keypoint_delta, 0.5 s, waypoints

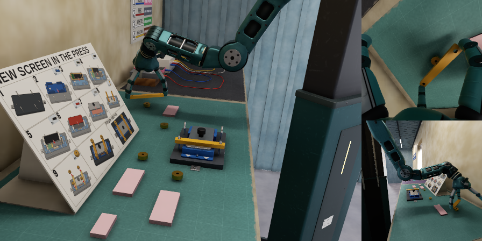R -125 343 1165, -9 97 22, 37 24 -90, 148, tips 0 -103 142, 74 43 151, -72 42 151. Base. Camera 408, 2 37 93, 100 -5 0

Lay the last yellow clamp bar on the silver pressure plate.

R500500499499500501499499501t500501500i492496503m510495503 B432500500
